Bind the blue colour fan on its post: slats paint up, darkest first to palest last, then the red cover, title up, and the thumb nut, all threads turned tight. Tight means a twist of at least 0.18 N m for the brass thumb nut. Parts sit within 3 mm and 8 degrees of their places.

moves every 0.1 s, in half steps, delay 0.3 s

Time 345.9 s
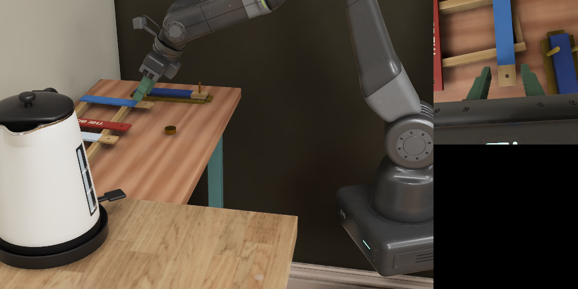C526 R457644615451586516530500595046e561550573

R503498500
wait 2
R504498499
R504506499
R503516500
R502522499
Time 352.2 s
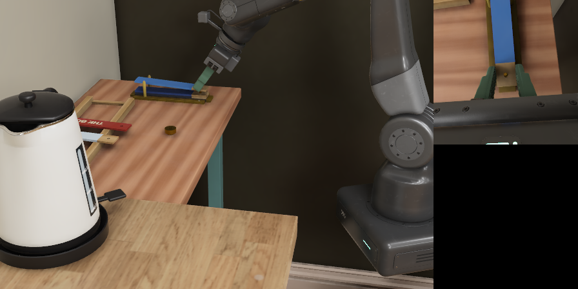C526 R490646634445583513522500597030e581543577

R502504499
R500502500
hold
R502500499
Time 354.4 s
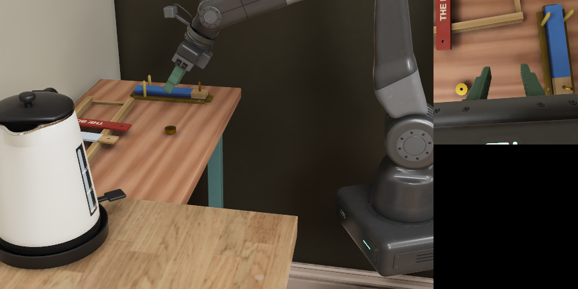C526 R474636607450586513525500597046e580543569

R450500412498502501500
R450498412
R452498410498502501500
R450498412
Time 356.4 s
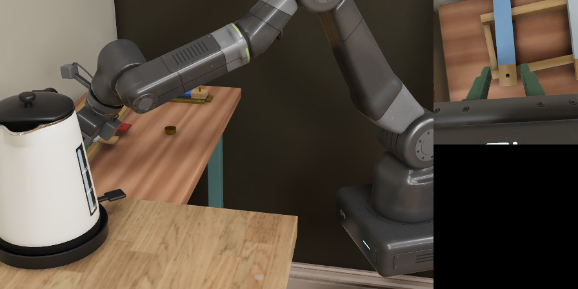C526 R432644534449585517531500595046e546561541

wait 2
R502508503
R502518503
R502522503
R501518502
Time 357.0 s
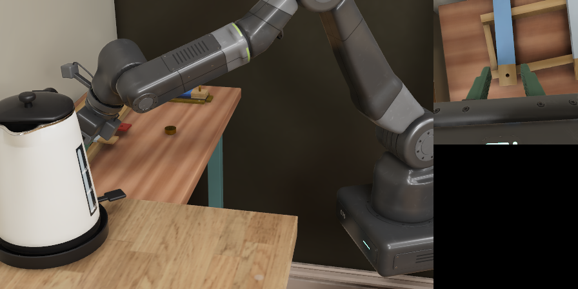C526 R432644535449585516531500595046e546561541

R501510502
hold
hold
R503500500500500500460
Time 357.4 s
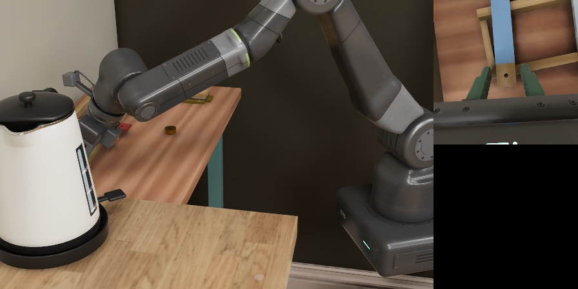C526 R432648535449585516531500595046e545562540

R503500500500500500460
R500498500500500500460
hold
R503498500500500500460
R503498500500500500490
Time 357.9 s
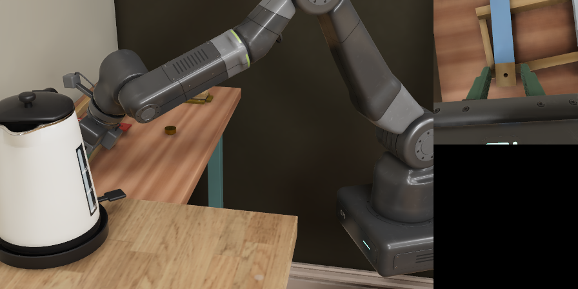C526 R432649535449585517531500595046e545562540

R503498500500500500490
R501498502500500500490
hold
hold
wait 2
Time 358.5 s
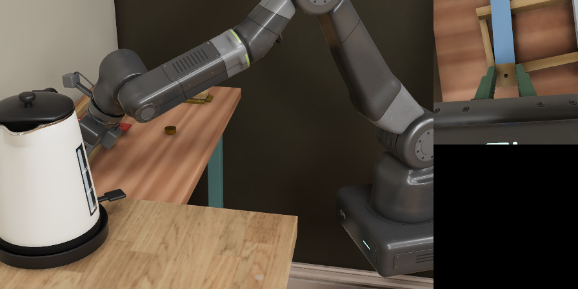C526 R432648535450585517531500595030e544562540

hold
R507470502
R516444510
R531440536500498503500
R544456565
R551474584501498502500
R555490592501498502500
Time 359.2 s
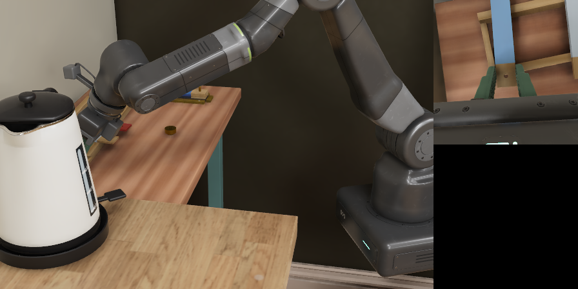C526 R434643536450585516531500595030e547559542

R556498596501498502500
R554498595500498503500
R554498595500498503500
R554498595501498502500
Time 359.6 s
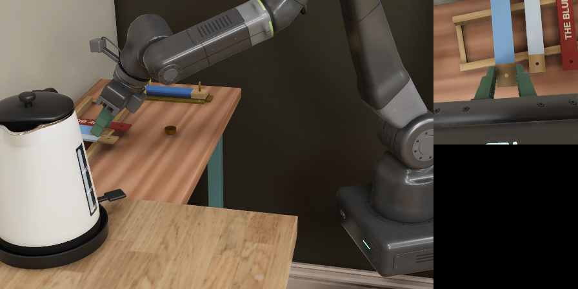C526 R444637553448584516529500596030e559551551

R554498595502498503500
R554498595
R554498595501500502500
R554498595501498502500
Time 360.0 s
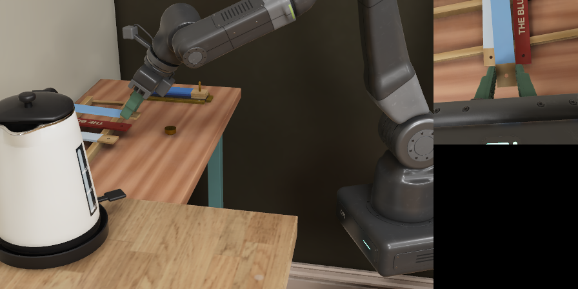C526 R456637574446583515527500596030e569546559

R554496595502498503500
R553498593
R553498593501498502500
R554500595501498502500
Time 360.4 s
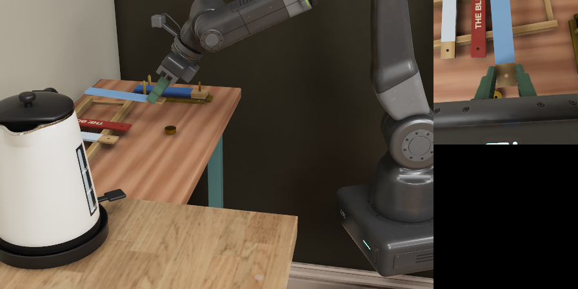C526 R468636595444582514525500597030e578543565

R554498595501498502500
R554498590501498502500
R544498575
R532498556501500502500
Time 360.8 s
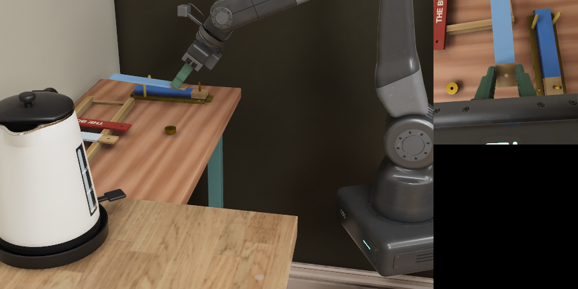C526 R480636616442580514524500597030e584542570

R518500529
hold
hold
hold
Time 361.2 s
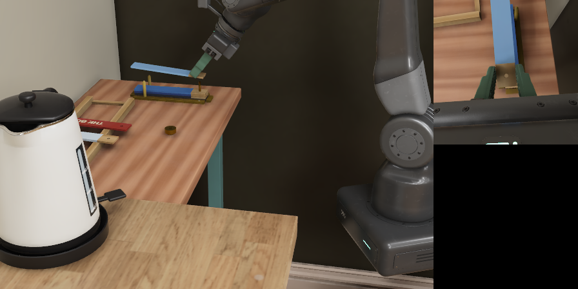C526 R489636633441579514523500597030e586542574

R502498499
hold
hold
R500500497
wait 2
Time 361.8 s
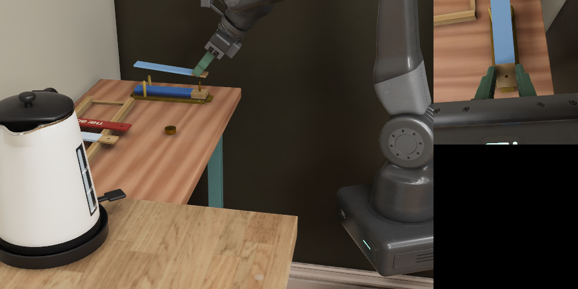C526 R490636634441579514523500597030e586542574

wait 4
R500500497
R502506499
R502510499
R500510500
R500510500
R502510499
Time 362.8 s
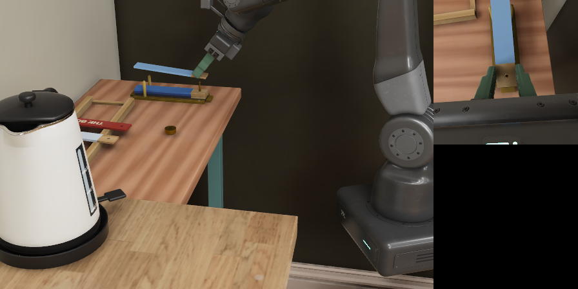C526 R490637634441579514523500597030e586542575

R502508499
R500508497
R500510497
R503510498
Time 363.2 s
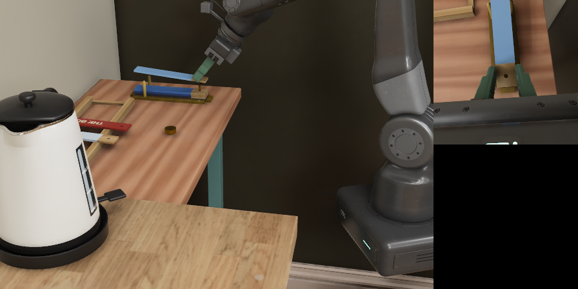C526 R490640634441579514523500597030e584542575

R504510499
R504510499
R503510498
R503510498
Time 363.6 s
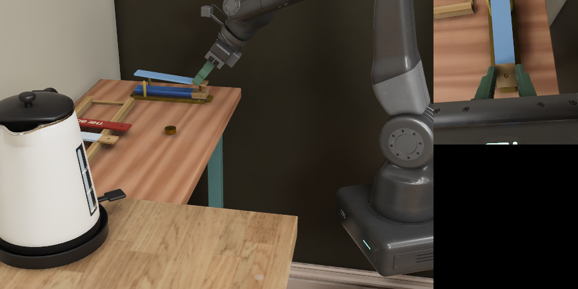C526 R490642634440579514523500597030e584543576

R500510497499498496500
R499510498498500488500
R499510498498502484500
R499508498498500488500
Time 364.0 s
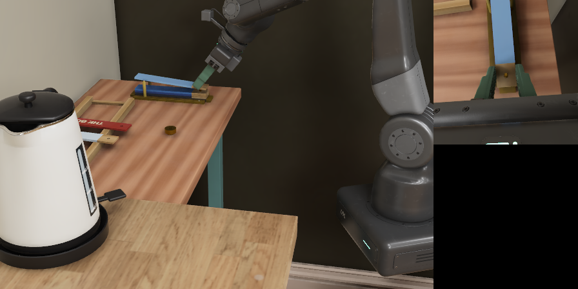C526 R490645634441579514523500597030e582543577

R500504500499500496500
R500502500
R502500499500500500500
hold
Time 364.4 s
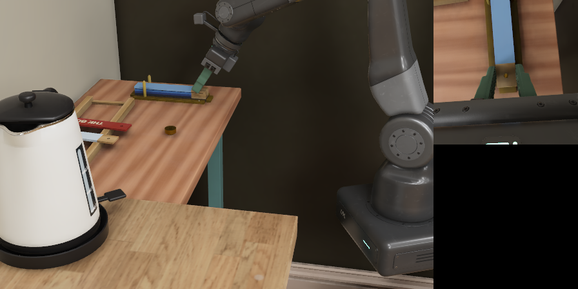C526 R490647634448585513523499597030e579544578

hold
R502500499500500500516
hold
hold
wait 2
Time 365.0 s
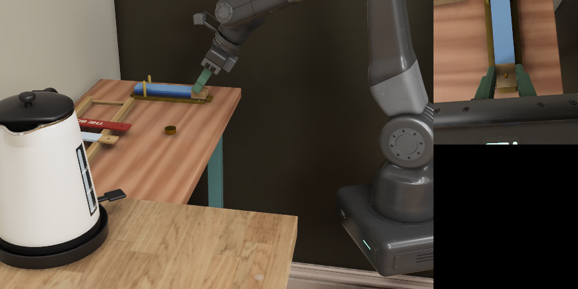C526 R490647634448585512523500597030e579544578

hold
R500484497
R500458497
R487444480
R466452450500502500500
R451470429
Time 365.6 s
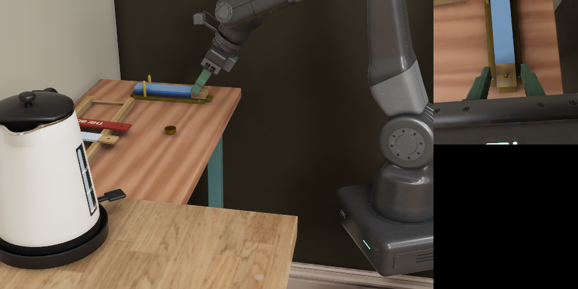C526 R490646634448585512523500597046e579544578

R445486418500502500500
R443496415500502500500
R440500415500504500500
R441500416
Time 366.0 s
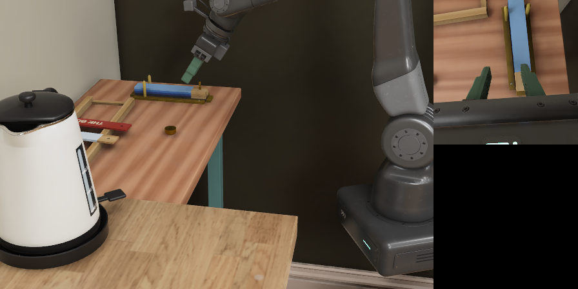C526 R483637625449585513524500597046e582543573

R443500415498502501500
R443498415498502501500
R444498417500502500500
R444500417500502500500
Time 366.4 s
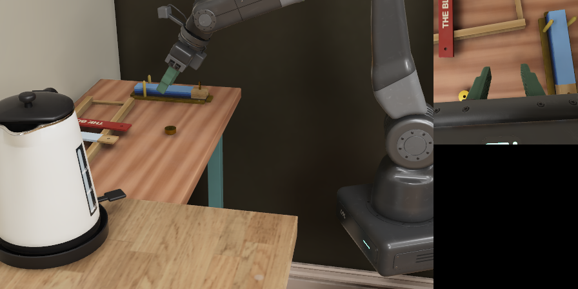C526 R470636606450585514526499596046e576544568

R444500417498502501500
R443504418498502501500
R445516421500502500500
R455528431
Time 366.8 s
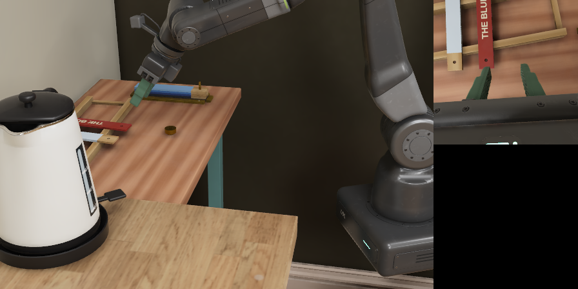C526 R457636588450585515528499596046e568546563

R467534449
R482526471
R494510489
hold
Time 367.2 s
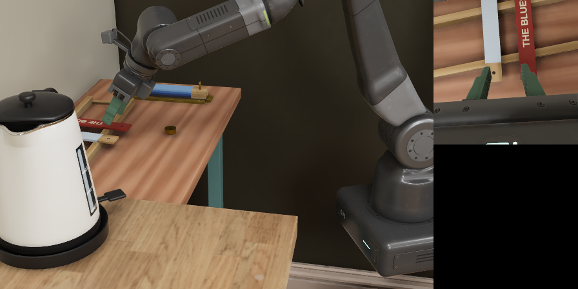C526 R445640571451585516530499595046e557551557

hold
hold
hold
R502508499
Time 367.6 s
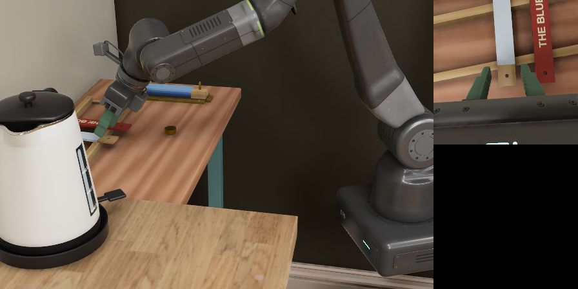C526 R442644567450585516530500595046e554553555

R503518500
R503522500
R503520500
hold
hold
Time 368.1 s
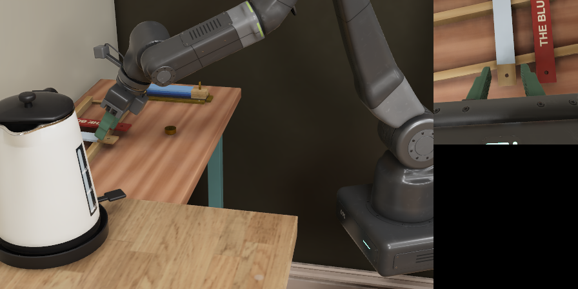C526 R442646567450585516530500596046e553554555

hold
R502500499500502500460
R500500500500502500460
R500498500498500501460
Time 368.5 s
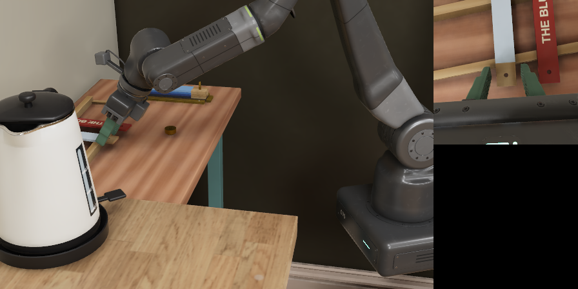C526 R442649567450585516530500595046e552554555

hold
R503498500500500500461
hold
hold
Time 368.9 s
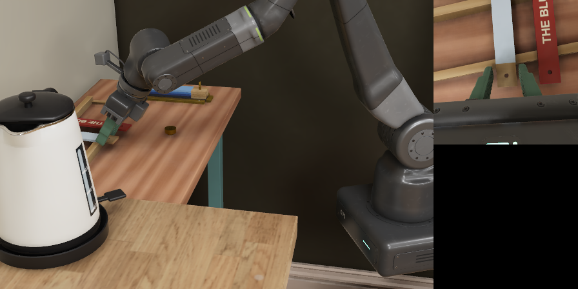C526 R442649567450585515530500595031e552554555

hold
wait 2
R508472501
R516448508
R531444529501498502500
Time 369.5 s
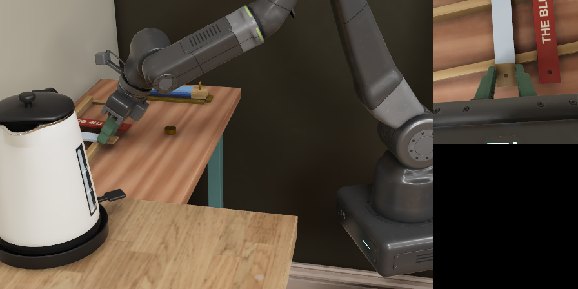C526 R442649567450585516530500595030e552554555

R544454552
R553472570501498504500
R555488579501498504500
R557496582500496503500
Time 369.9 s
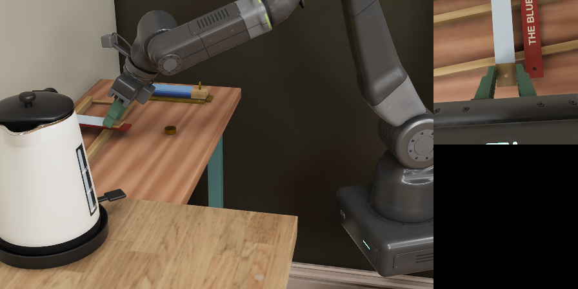C526 R447639571450585516529500596030e558551556

R557498582501496502500
R559498584502498503500
R557498582502498503500
R557498582501498504500
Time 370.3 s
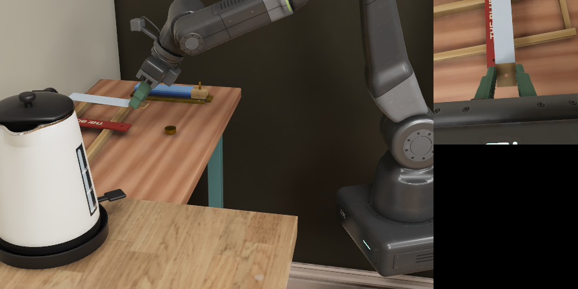C526 R459637589447584514527501596030e569546563

R557498582501498504500
R557498582501496502500
R557498582501496502500
R557498582502498503500
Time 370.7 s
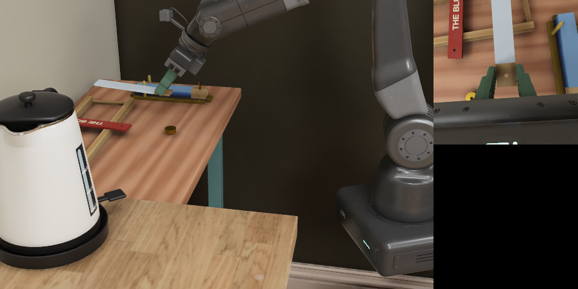C526 R472637607444582514525501597030e578543568

R555498579502498503500
R545498564501498502500
R532498546501498502500
R519498524
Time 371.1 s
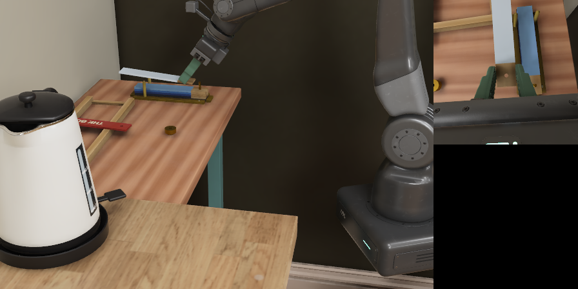C526 R484637625442580513522500597030e584542572

hold
hold
hold
hold
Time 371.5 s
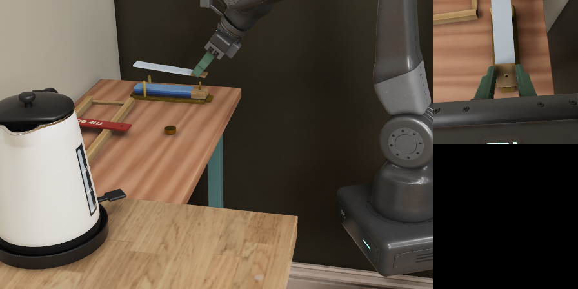C526 R490636634441579513521500598030e586542575

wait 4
R500502500
R502506499
R502510499
R502510499
R502510499
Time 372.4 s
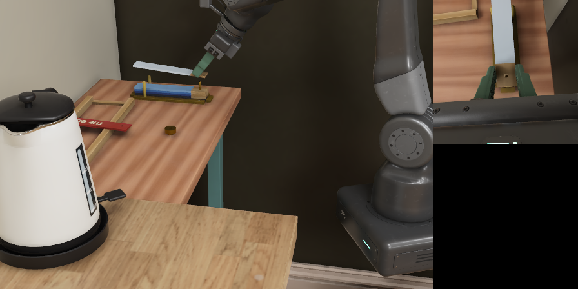C526 R490637634441580513521500598030e586542575

R502510499
R502510499
R502510499
R502510499
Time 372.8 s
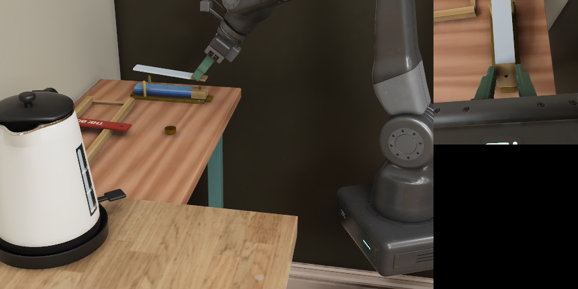C526 R490639634441580513521500598030e584542575

R503510498
R503510498
R503508498
R502510499
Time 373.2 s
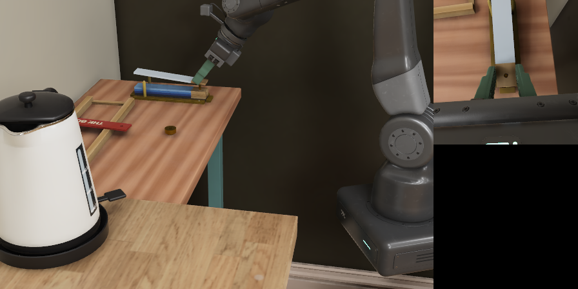C526 R490642634441580513521500598030e583543576

R502510499
R499508498498500494500
R496506498496500485500
R497504500496500482500
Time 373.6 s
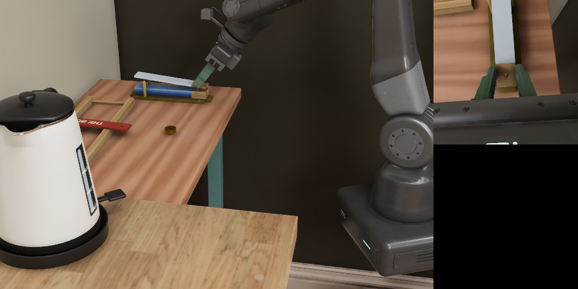C526 R490644634441579513521500598030e582543577

R499504498
hold
R502500499
hold
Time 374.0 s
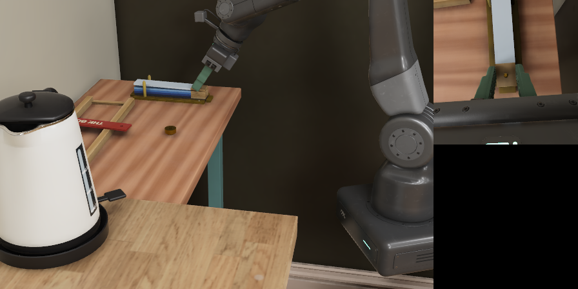C526 R490646634448585511521501598030e579544578

hold
R502500499500500500516
hold
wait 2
R500496497
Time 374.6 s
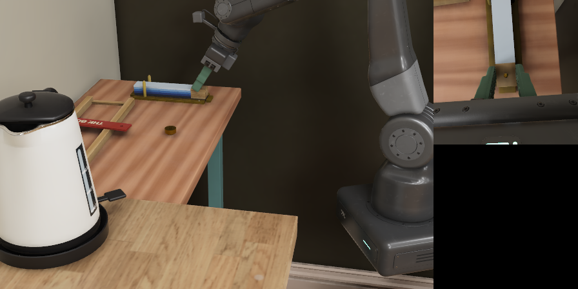C526 R490646634449585511521500598030e579544578

R498472494
R491446489501502502500
R470450462
R447468433500504500500
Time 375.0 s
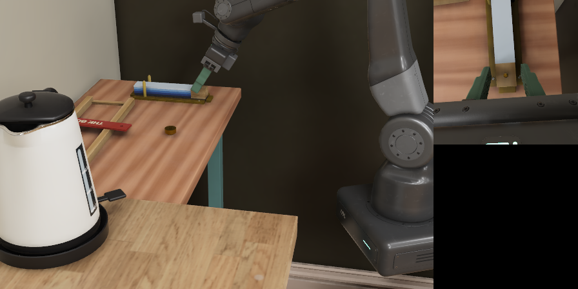C526 R490646634449585511521501598046e579544578

R434484417
R432494414500504500500
R430498415500506500500
R430500415500504500500
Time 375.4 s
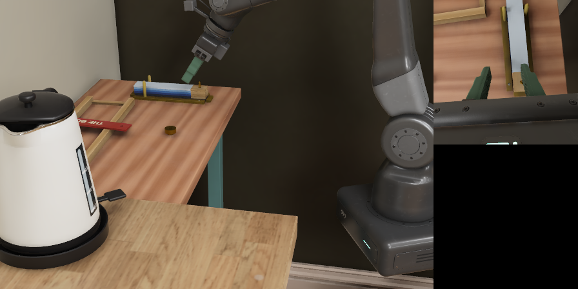C526 R483637626449585512523500597046e581543574

R433500415500504500500
R433500415500504500500
R433508415
R437520420498502501500
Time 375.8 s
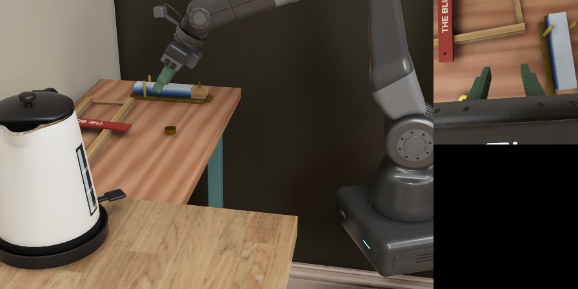C526 R467636607450585514527500596046e573545569

R449530436
R465534456
R484522477
R497506492
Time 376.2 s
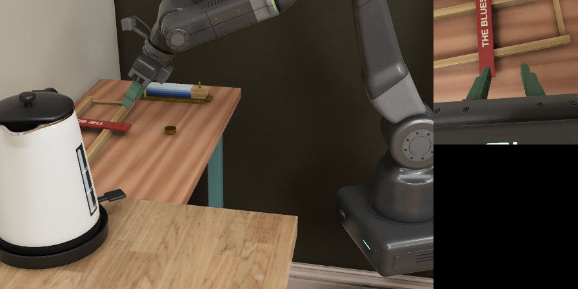C526 R452639589451586515529500596046e562549564

hold
hold
R503508500500502500500
R503518500
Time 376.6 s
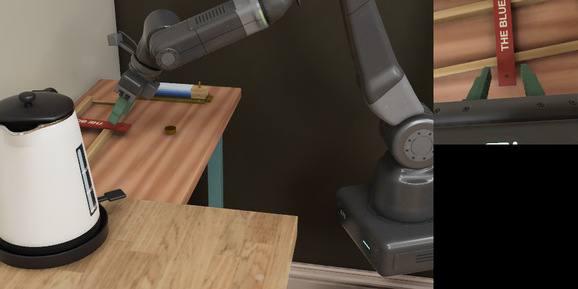C526 R447644583450585515529500596046e557551561

R503522500
R504518499
R503510500
hold
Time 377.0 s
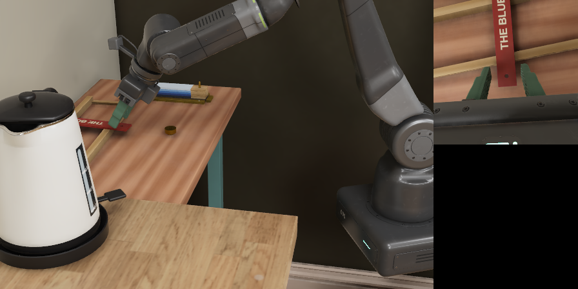C526 R447647583451586515530500595046e556552561

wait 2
R502498499500500500460
R502498499500500500460
R502498499500500500460
R503498500500500500461
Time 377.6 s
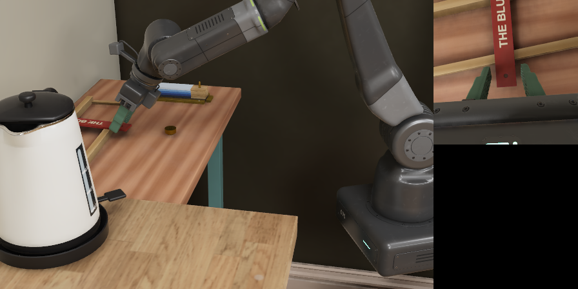C526 R447649583451586515530500595046e555552561

hold
hold
hold
hold
hold
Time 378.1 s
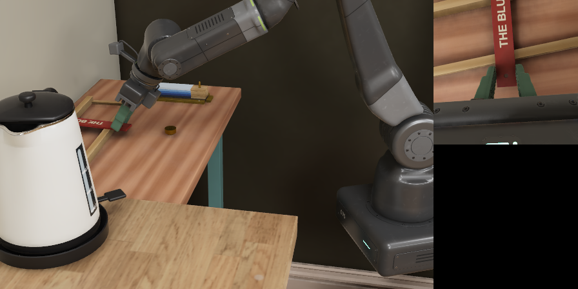C526 R447649583451586515530500595030e555552561

hold
R508470501
R518444506
R538440531501498502500
R553456557
R564474574500496503500
R567492582500496503500
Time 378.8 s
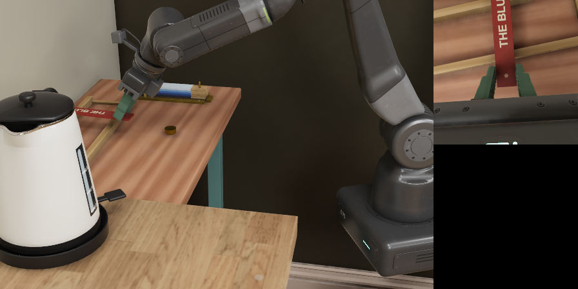C526 R450641584450585515530500595030e559550562

R568498586501496502500
R570498585501498502500
R570498585501498502500
R569498583501496502500
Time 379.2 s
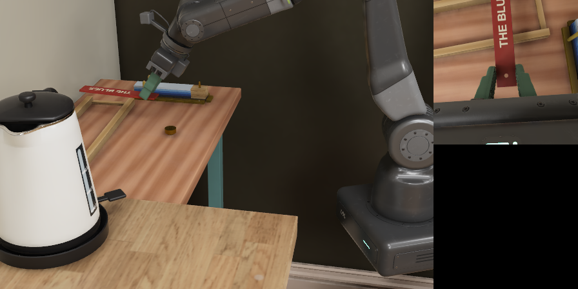C526 R464637601448584514527501596030e571545567

R569498583501496502500
R566498580501496502500
R555498569501498502500
R541500552501498502500
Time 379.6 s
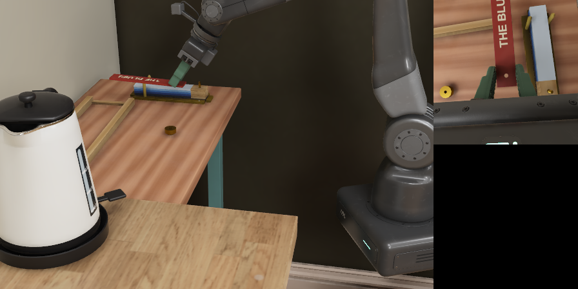C526 R479637620446584513524501597030e580543571

R523498525
R508498507
hold
hold
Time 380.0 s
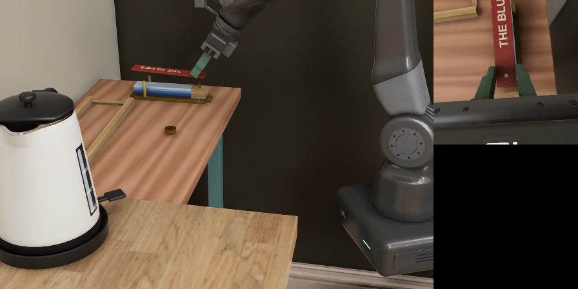C526 R490637634445583512522501598030e584542575

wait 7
R500502497
R500506497
R500510497
R502510499
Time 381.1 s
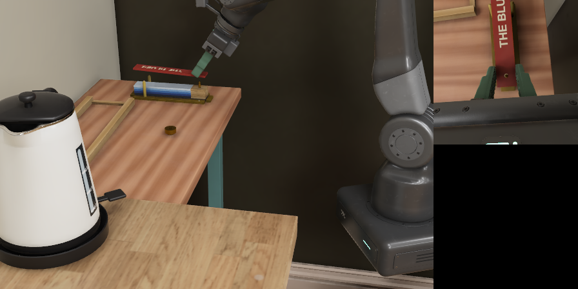C526 R490637634445583512522500598030e584542575

R502510499
R502510499
R502510499
R502510499
